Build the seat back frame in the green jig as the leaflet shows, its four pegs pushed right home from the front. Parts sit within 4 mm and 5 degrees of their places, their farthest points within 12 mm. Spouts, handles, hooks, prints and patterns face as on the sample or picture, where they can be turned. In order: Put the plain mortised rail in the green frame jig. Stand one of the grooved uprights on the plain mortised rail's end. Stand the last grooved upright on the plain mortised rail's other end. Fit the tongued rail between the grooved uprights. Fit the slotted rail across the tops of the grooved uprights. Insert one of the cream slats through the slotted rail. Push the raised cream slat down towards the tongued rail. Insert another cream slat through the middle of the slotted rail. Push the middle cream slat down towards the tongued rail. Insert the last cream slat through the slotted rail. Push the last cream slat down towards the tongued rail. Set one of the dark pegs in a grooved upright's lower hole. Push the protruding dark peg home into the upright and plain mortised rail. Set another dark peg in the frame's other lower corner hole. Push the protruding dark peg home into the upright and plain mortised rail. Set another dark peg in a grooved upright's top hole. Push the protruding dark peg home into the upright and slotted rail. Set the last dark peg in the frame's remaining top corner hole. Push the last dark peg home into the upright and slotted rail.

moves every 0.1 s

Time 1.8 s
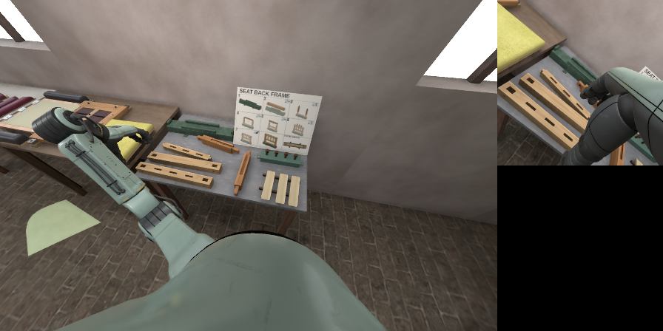C551 R391624362500600501512500599115t519487648i527625649m505626650r484626645e441626294 E507552

hold
hold
Ri501500500m501500500r500488501
Ri502500500m502500500r500451492
Ri503500500m502500500r502431465
Rm502500500r503443438
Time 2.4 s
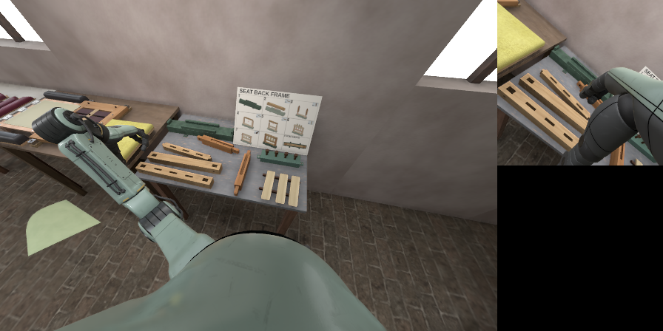C551 R391624362500600501512500599115t519487648i530625649m507626650r484561622e441626294 E507552

Rr504475446
Rr501495472
Rr500500492
Ri500499500
R502504500t500504501i500494501m500496500
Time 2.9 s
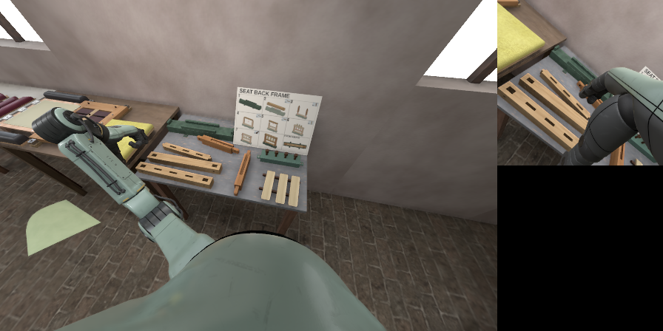C551 R391624362500600501512499599115t519487648i530624649m508626650r487549580e441626294 E507552

R504511500t500507501i500491501m500493500
R508520500t500509501i500489500m500490500
R511527499500501500500t500510500i500490500m500490500
R515533499t500510500i500490500m500489500
R520538500501502500500t500510500i500490500m500489500
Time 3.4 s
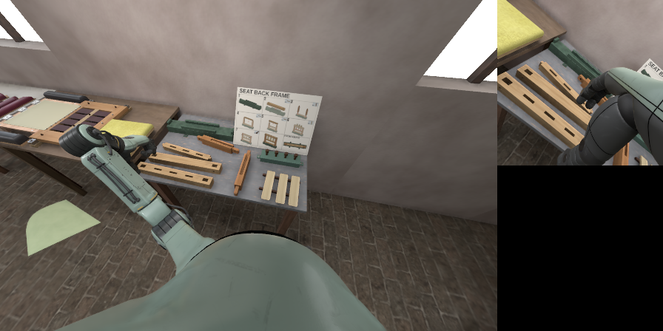C551 R397638362500600501513499599086t520502649i530606650m508610650r487549580e448635291 E507552

R525542500501503500500t500510500i500490500m500489500
R530542501502504500500t500510500i500496500m500495500
R534540502503505500500t500504500i500497500m500495500
R536538502503505500500t500503500
R539535502503506499500t500503500i500497500r500500499
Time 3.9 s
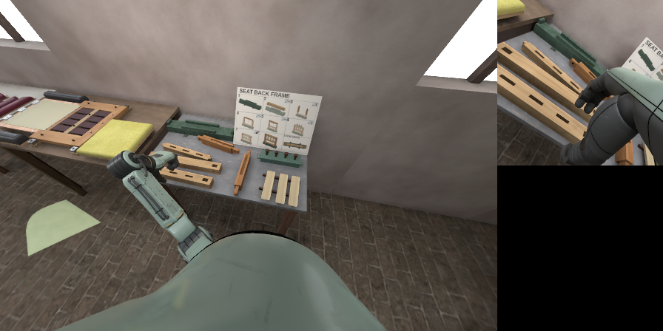C551 R415660363500600505522495598067t520512649i530599650m508600650r487549580e464651282 E507552

R542532502504507499500t500513499i500493499m500493499r500500497
R545528503505508499500t500501500i500499500m500499500r500499500
R547524503506509499500i500503500r500500501
R549518503506509499500
R550513503507509498500
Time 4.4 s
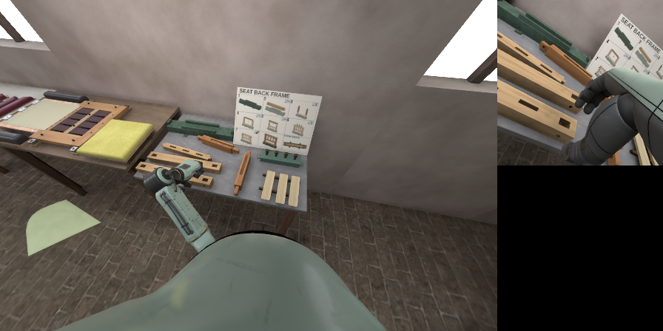C551 R440673365503599515536485592064t520515649i530598650m508598650r487549580e481661272 E507552

R552508504508510497500
R552503504509510497500t500499500
R551497504509509497500
R550492504509509496500
R549487504509509495500
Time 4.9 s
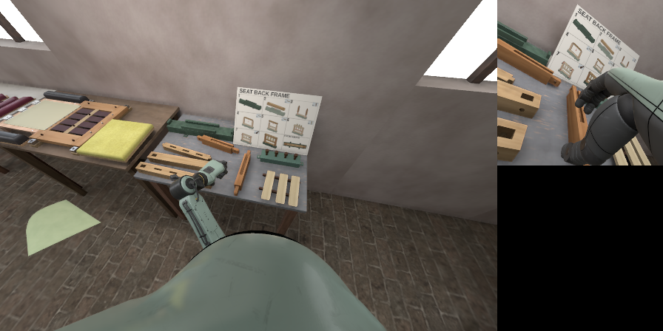C551 R469671368512595530550468580065t520514649i530599650m508598650r487549580e494666262 E507552

R548483503509509495500
R547480502508509495500
R547479500508508494500
R547478499506507493500
R546478497504507493500
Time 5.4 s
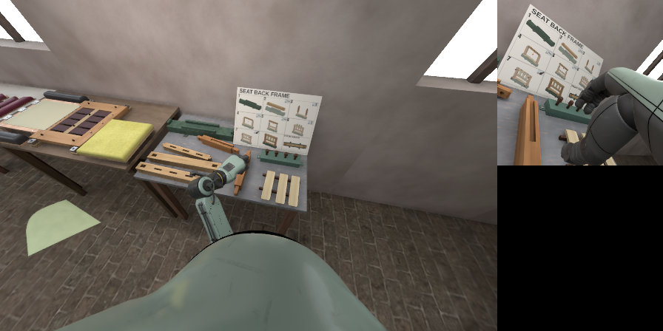C551 R496660369526588540557453567065t520514649i530599650m508598650r487549580e500668257 E507552

R546481494501507492500
R547485491498505492500
R548490487495504492500
R548495483492503493500
R547500481489502494500
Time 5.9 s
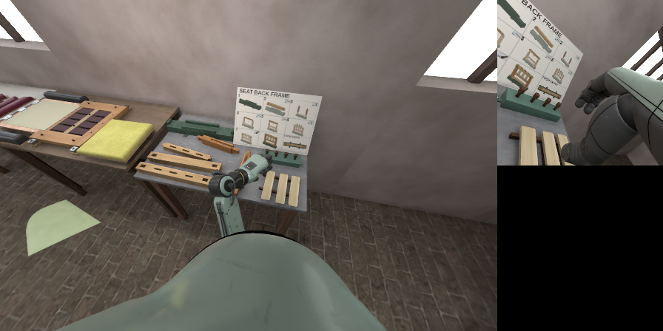C551 R523654362540587530556451567065t520514649i530599650m508598650r487549580e504669254 E507552

R546503479488501495500
R544504479488501496500
R541501480489500498500
R536497484491500499500
R530492489494500499500
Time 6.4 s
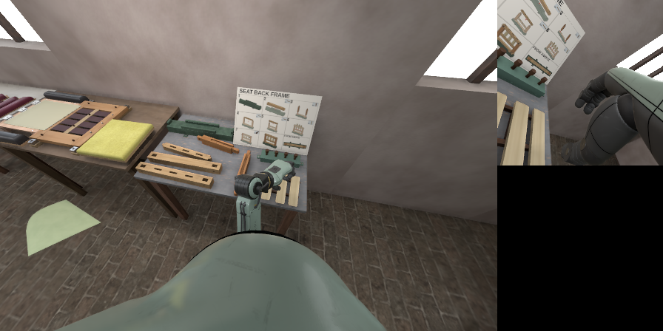C551 R545654351544589512554463576065t520514649i530599650m508598650r487549580e507669252 E507552

R522490494497500500500
R514491497
R508494499
R503497500500500499500
hold
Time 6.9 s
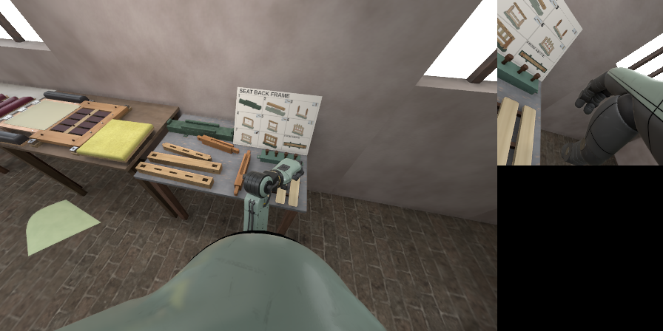C551 R551651349544589511554465577065t520514649i530599650m508598650r487549580e508668255 E507552

hold
hold
B500500503
B500500509
B499500516
B499500521
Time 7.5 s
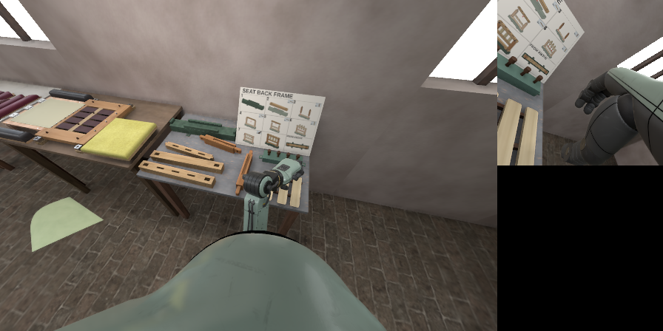C551 R551651349544589511554464577065t520514649i530599650m508598650r487549580e508668255 E507552

R499500500 B498500527
B498500532
B498500537
B498500542
B498500547
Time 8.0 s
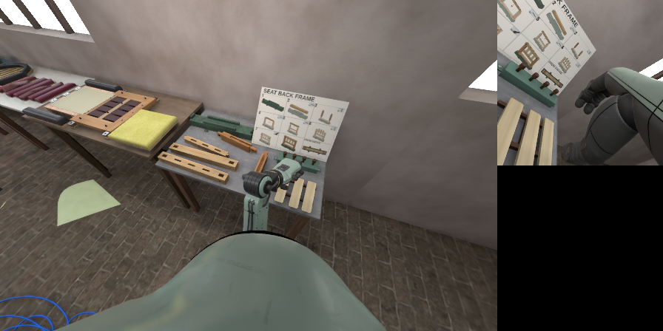C551 R551651349544589511554464577065t520514649i530599650m508598650r487549580e508668255 E507552

R499500500 B498500551
B497500554
B497500558
B497500561
B497500564
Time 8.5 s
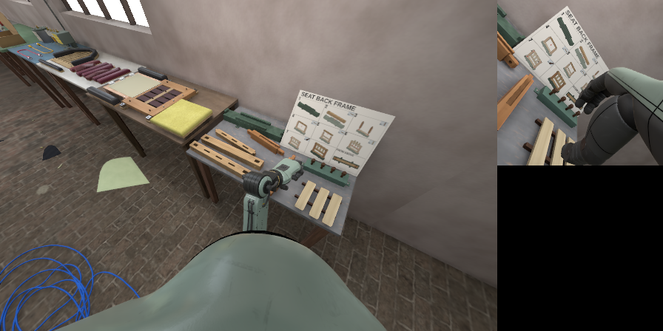C551 R551651350544589511554464576065t520514649i530599650m508598650r487549580e508668255 E507552

B496500566
B496500567
B496500568
B497500569
B497500570
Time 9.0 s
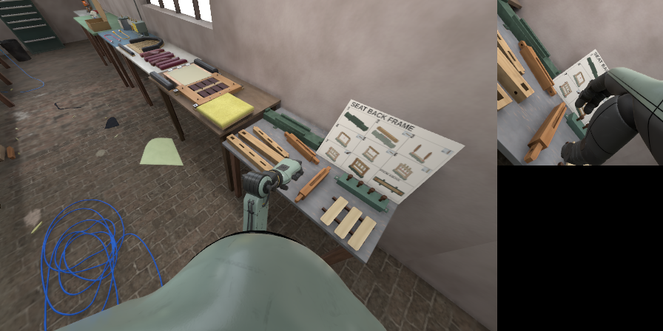C551 R551651350544589511554464576065t520514649i530599650m508598650r487549580e508668255 E507552

B496500569
B496500568
B497500566
B497500565
B496500562
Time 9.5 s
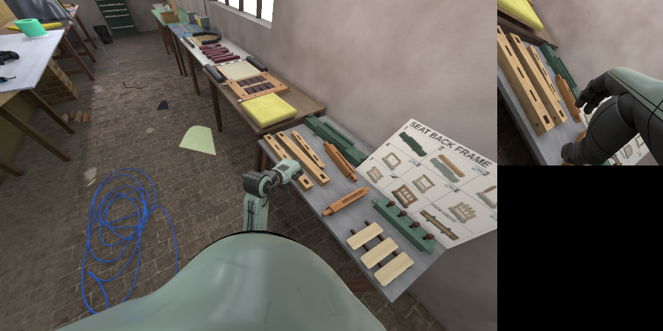C551 R551651350544589511554464576065t520514649i530599650m508598650r487549580e508668255 E507552

B497500559
B497500556
B497500552
B497500548
B498500543
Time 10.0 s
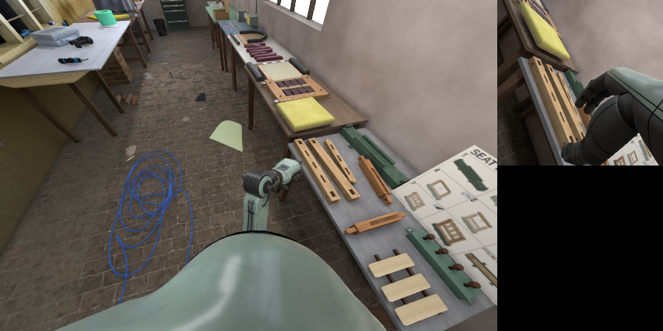C551 R551651349544589511554464576065t520514649i530599650m508598650r487549580e508668255 E507552

B498500539
B498500534
B498500528
B499500522
R501500500 B499500517
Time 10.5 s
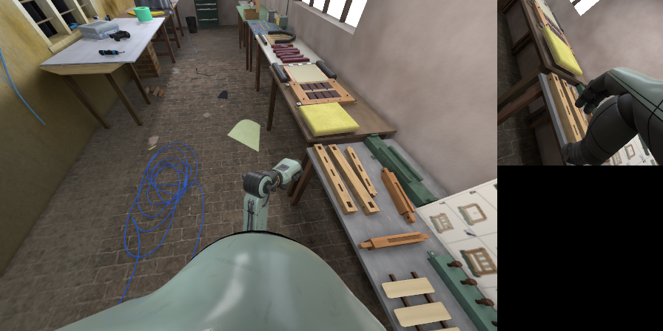C551 R551651350544589511554464576065t520514649i530599650m508598650r487549580e509668255 E507552

R502500500 B500500512
hold
B503500501
B509500499
B519500499
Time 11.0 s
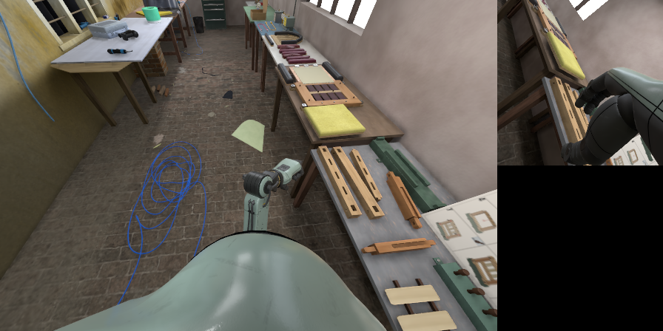C551 R551651350544589511554464576065t520514649i530599650m508598650r487549580e509669256 E507552

R500501502 B528500499
B536500499
B543500499
B550500499
B555500499
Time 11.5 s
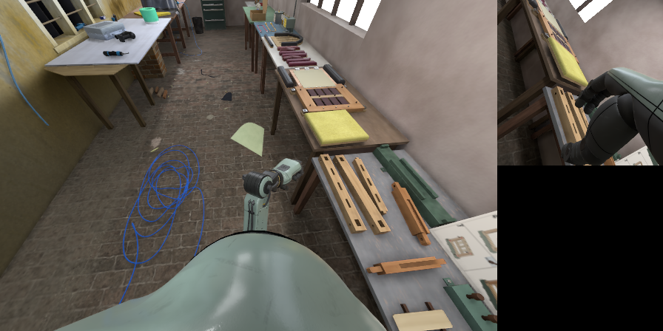C551 R551651350544589511554464576065t520514649i530599650m508598650r487549580e509669255 E507552

B558500499
B560500499
B561500500
B560500500
B558500500
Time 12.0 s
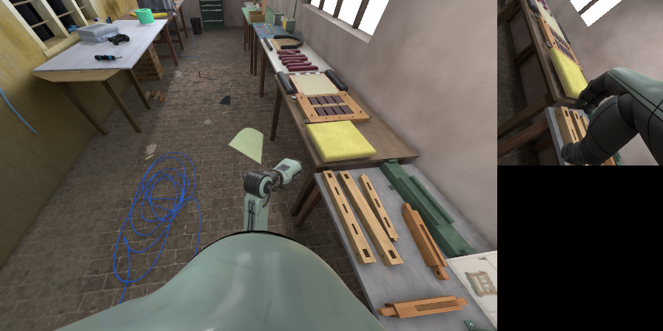C551 R551651349544589511554464577065t520514649i530599650m508598650r487549580e508668255 E507552

B555500500
B550500500
B544500500
B537500500
B530500500
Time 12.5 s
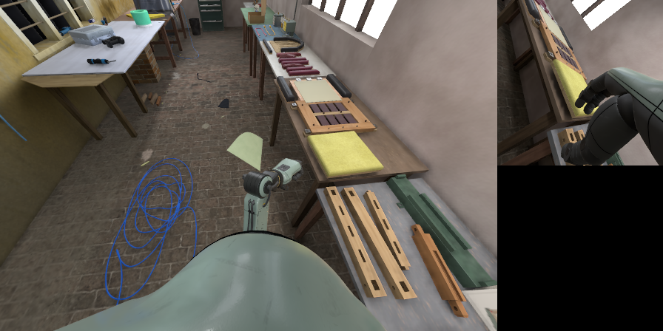C551 R551651349544589510554465577065t520514649i530599650m508598650r487549580e508668254 E507552

B521500500
B512500500
B504500499
B502500495
B503500487
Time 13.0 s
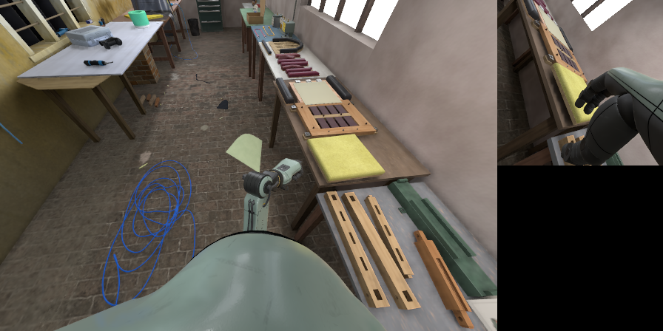C551 R551651349544589511554464576065t520514649i530599650m508598650r487549580e509668255 E507552

B506500477
R501501502 B508499469
B511499462
B512499456
R501500499 B514499450
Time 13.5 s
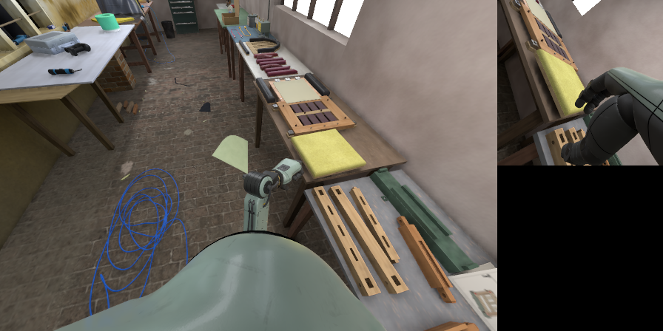C551 R551651349544589511554464577065t520514649i530599650m508598650r487549580e509668255 E507552

B515499444
B516499441
B517499438
B518499435
B518499434
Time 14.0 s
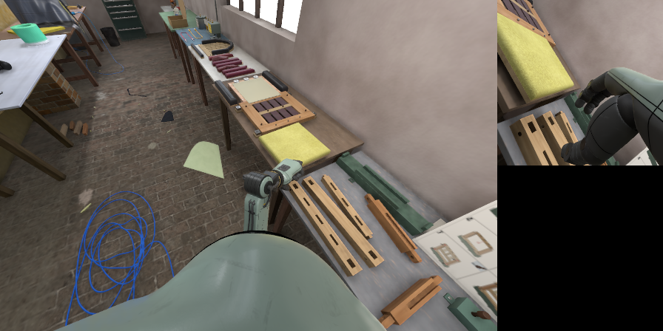C551 R551651349544589511554464577065t520514649i530599650m508598650r487549580e509668255 E507552

B518499434
B518499436
B517499438
B516499441
B515499445
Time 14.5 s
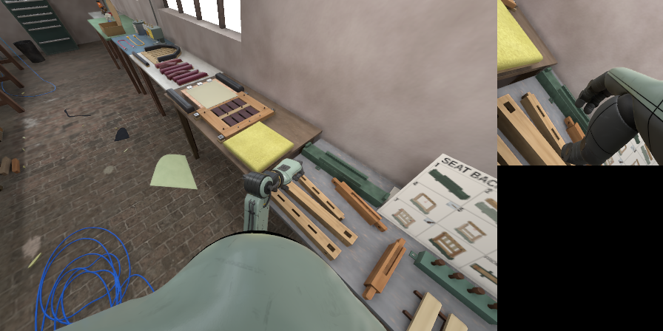C551 R551651349544589511554465577065t520514649i530599650m508598650r487549580e509668254 E507552

B514499450
B512499457
B510499464
B508499471
R499499500 B506499478
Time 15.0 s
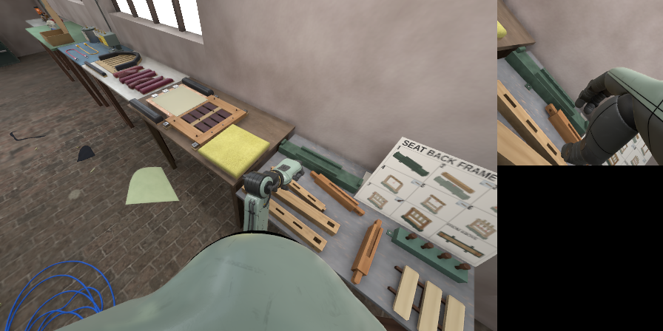C551 R551651349544589511554465577065t520514649i530599650m508598650r487549580e508668255 E507552

B504499487
R499500500 B501499495
hold
hold
hold
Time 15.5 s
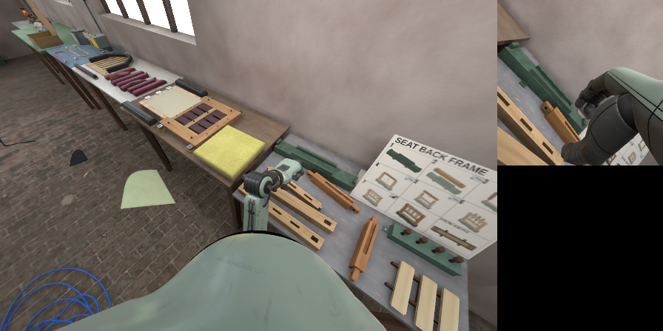C551 R551651349544589511554464576065t520514649i530599650m508598650r487549580e509668255 E507552

hold
B500500500 E498500
E482499
E453498
E419497
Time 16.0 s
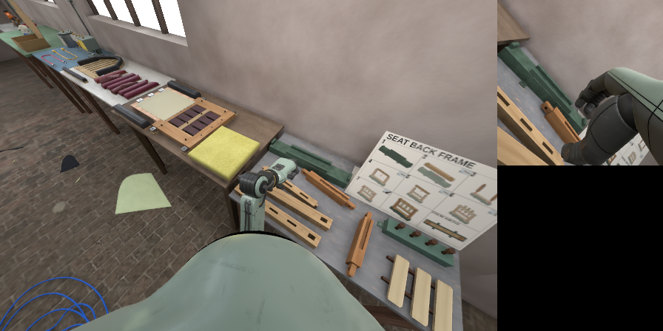C551 R543651352543589514548464580065t520514649i530599650m508598650r487549580e507669255 E503552

E391496
E376496
E377495
E394496
E426497
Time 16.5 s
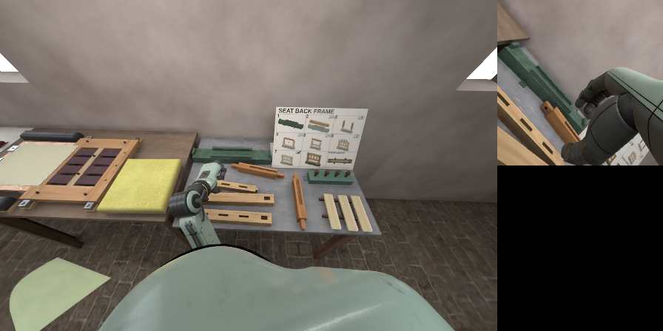C550 R467652351527589536493464593065t520514649i530599650m508598650r487549580e493669251 E468550

hold
hold
hold
hold
hold
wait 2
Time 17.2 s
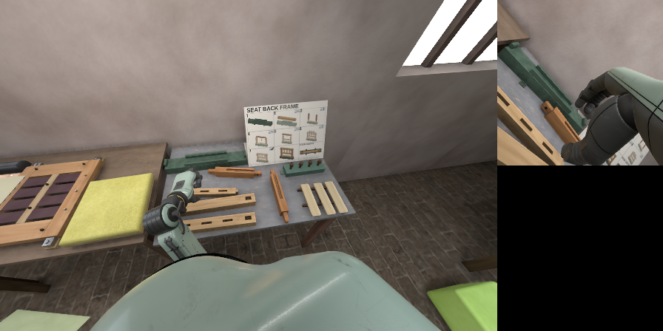C550 R450652344522589540480464591065t520514649i530599650m508598650r487549580e491669249 E460550

R501507502498500500500
R502515503497500499500
R503522504496500498500
R504529505494500498500
R504536506493501498500
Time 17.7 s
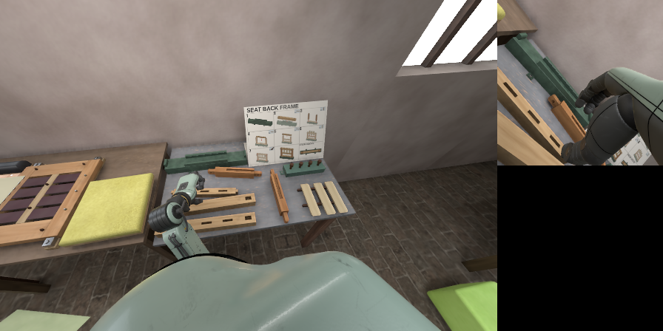C550 R451661346524591533480471594065t520514649i530599650m508598650r487549580e492669247 E460550

R504541507493501498500
R504542506493500499500
R504541506493500499500
R503535504494500499500
R502528503495500499500
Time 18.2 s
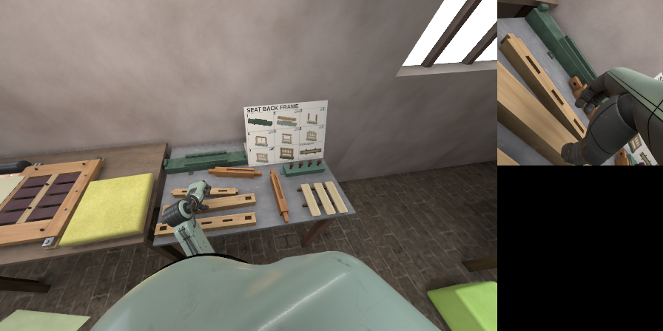C550 R453683349527594521480485597065t520514649i530599650m508598650r487549580e494669246 E460550

R502520502497500499500
R501513501498500500500
R501507500499500500500
hold
hold
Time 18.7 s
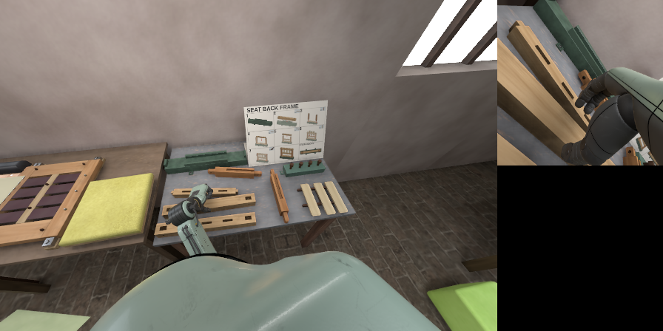C550 R454690349528594517480488597065t520514649i530599650m508598650r487549580e495670245 E460550

hold
R500506500
R501512501
R502517501
R502518501
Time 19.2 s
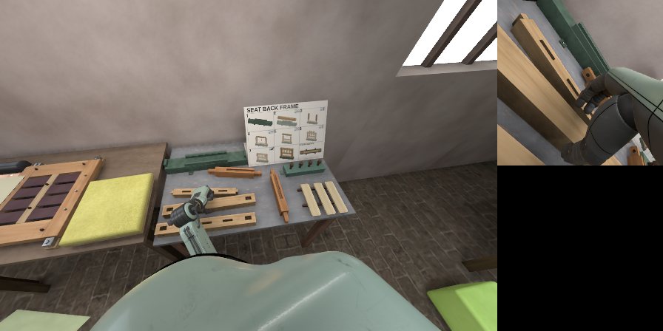C550 R455695349528594517480489597065t520514649i530599650m508598650r487549580e496670244 E460550

R501516500
R501513500
hold
R500502500
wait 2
Rt500502500i500498500m500498500
